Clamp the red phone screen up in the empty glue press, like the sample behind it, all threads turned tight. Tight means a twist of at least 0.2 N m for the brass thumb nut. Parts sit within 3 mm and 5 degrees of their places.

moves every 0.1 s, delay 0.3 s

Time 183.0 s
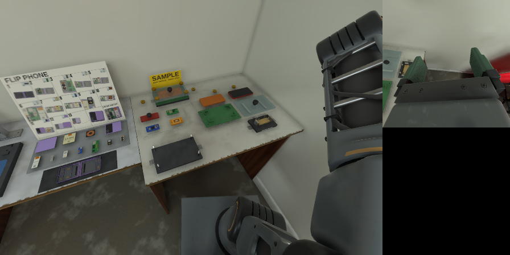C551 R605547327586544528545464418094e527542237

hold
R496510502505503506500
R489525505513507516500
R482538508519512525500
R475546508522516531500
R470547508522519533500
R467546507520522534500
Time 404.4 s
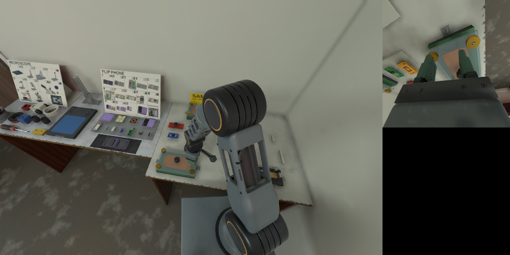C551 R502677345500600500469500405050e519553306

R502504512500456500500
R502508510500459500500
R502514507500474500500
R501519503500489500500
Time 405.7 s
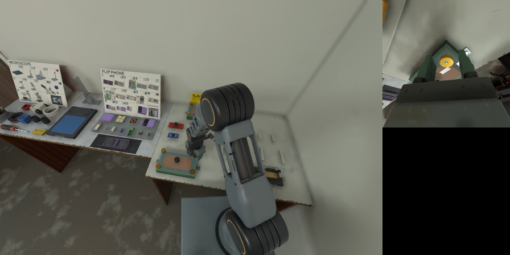C551 R503684353500600500570500429050e518560315

hold
hold
hold
hold
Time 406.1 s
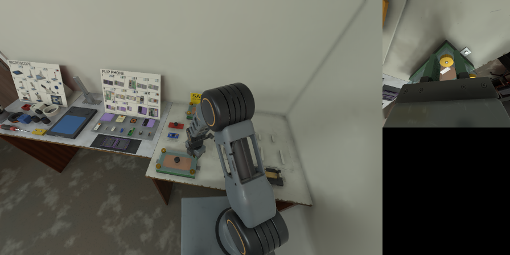C551 R503684353500600500570500429027e518560315

R500500501500503500500
R500500501500518500500
R500500501500535500500
R500500501500542500500
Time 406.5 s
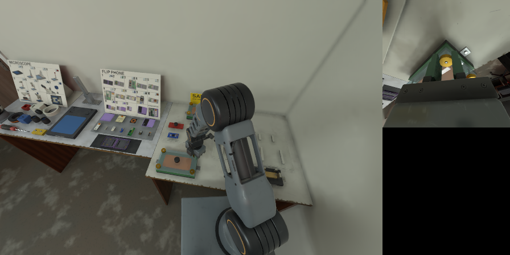C551 R503684353501600500570500429024e518560315

R500500501500543500500
R500500500500543500500
R500500500500543499500
R500500500500543499500
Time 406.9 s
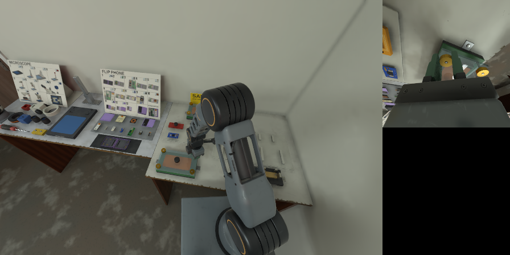C550 R503684353500600500534500406024e518560315

R500500500500542500500
R500500500500536500500
R500500500500529500500
R500500500500526500500
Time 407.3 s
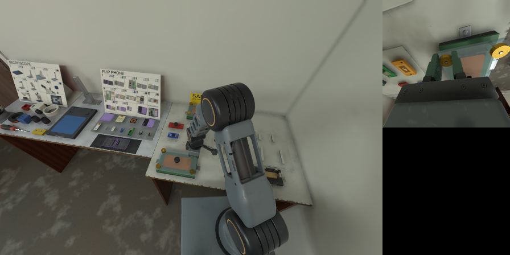C551 R503684353500600500470500405024e518560315

R500500500500526500500
R500500500500526499500
R500500500500526499500
R500500500500526500500
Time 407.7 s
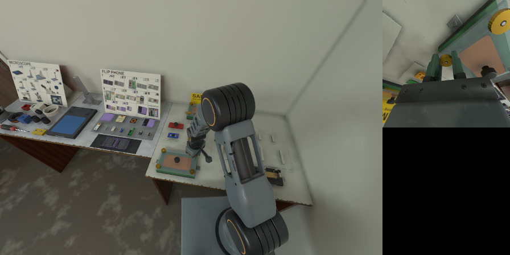C551 R503684353500600500429499430024e518560315

R500500500500525500500
R500500500500498500500
hold
hold
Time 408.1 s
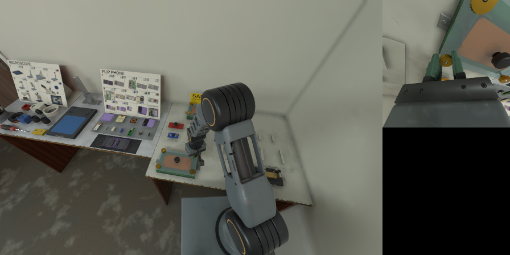C551 R503684353500600500407500463024e518560315

hold
hold
R500500500500505500500
R500500500500510500500
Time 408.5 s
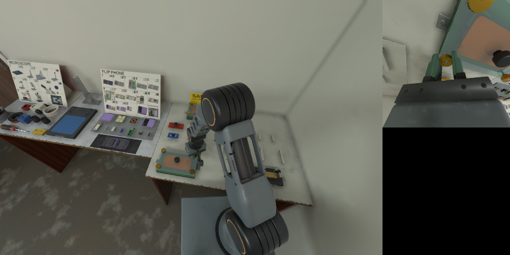C551 R503684353500600500408500462024e518560315

R500500500500508500500
hold
R500500500500502500500
hold
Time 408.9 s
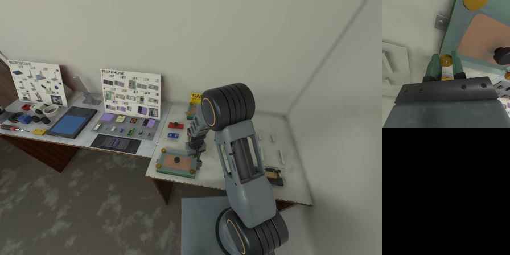C551 R503684353500600500405500469024e518560315

hold
R500500500500501500513
hold
hold
hold
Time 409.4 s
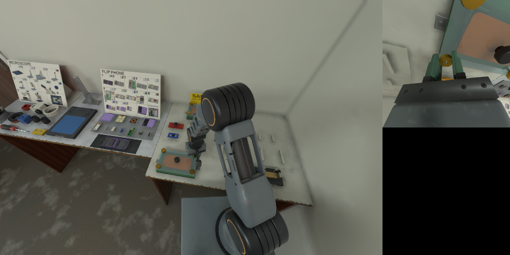C551 R503684353500600500405500470024e518560315

hold
hold
hold
hold
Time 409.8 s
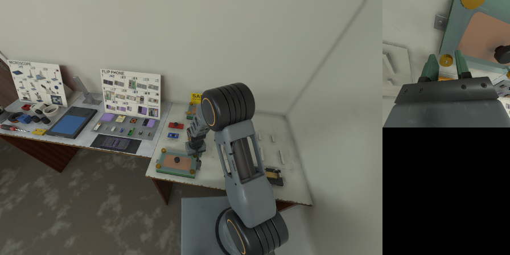C551 R503684353500600500404500471037e518560315

R500487500
R500474500
R500468500
R500467501500500501500
R500467501501500503500
R500467502502500504500
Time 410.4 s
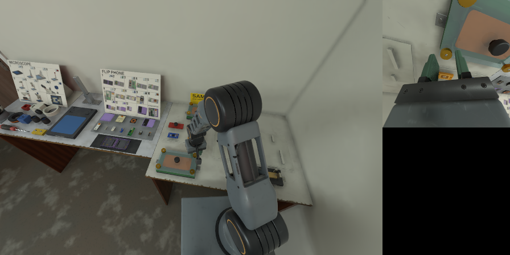C550 R503677353500600500404500471037e520556311

R499468503503500506500
R499468506504500508540
R499470508506500510540
R499473509507500513540
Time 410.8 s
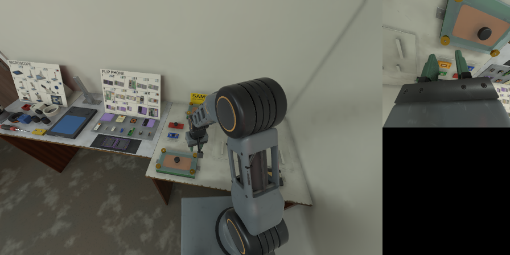C551 R503662353495600502404496471037e524548302

R499478511508500515540
R499483514508500516540
R499491516508500514540
R500496519507500512540
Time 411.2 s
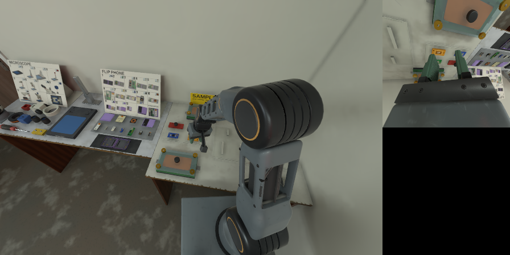C550 R503649357477597512406482470040e530543292

R502500521505500509500
R503502520503500505500
R502501513502500502500
hold
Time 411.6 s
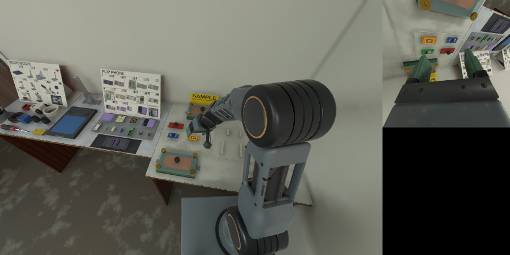C550 R503645364459588522412467467077e533542292

hold
hold
hold
hold
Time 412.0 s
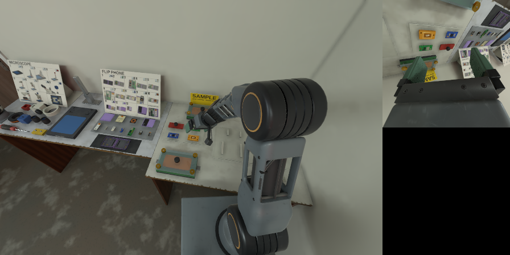C550 R504646369456587524413465466094e534544296

hold
hold
hold
hold
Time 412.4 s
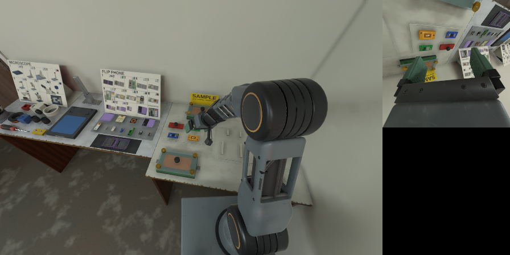C551 R504646369456587524413465466094e534544296

hold
hold
hold
hold
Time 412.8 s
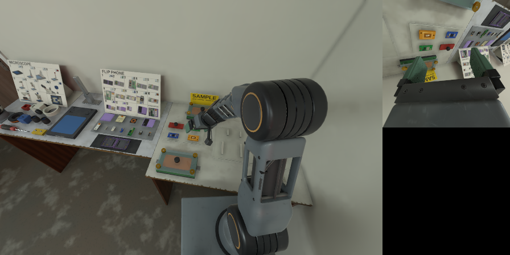C551 R504646369456587524413465466094e534544296

done
